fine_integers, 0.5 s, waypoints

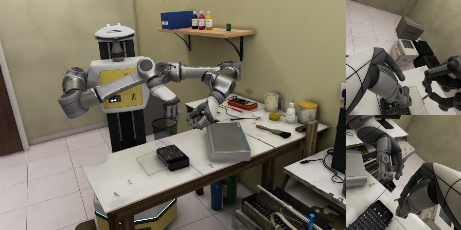R 615 193 211, 0 5 -100, 86 50 2, 0, tips 18 43 122, 19 59 124, 7 48 70, -11 45 62. L 639 251 197, -15 -86 -48, -96 1 29, 5, tips 17 -35 123, 18 -66 124, 7 -47 80, -11 -44 71. Base. Camera 1689 16 649, -92 15 -36, 19 98 -6
61535,19267,21050,-15486,-27007,-618,0,1841,4298,12223,1911,5934,12402,713,4769,6978,-1052,4525,6233,63876,25060,19743,16280,-13819,6413,508,1708,-3517,12276,1832,-6621,12413,668,-4668,7950,-1090,-4357,7111,0,0,0

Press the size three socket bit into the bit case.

62458,18338,17908,-16612,-26647,1794,0,1834,4868,12038,2011,5315,12117,710,4778,6980,-1048,4452,6319,68668,25124,24288,15573,-19256,2964,610,1753,-3502,12277,1816,-6640,12403,658,-4692,7987,-1089,-4357,7120,-10,-1,-4
